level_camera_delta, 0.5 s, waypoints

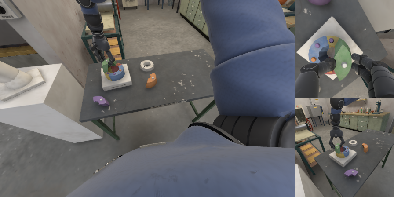R -289 438 599, -10 99 6, -86 -12 49, 33, tips 0 -27 176, 15 28 178, -15 28 178. Base. Camera 577, 0 83 55, 100 0 0

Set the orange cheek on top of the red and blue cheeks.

R509467498500490500554t500471501i500526500m500527500 B500500500
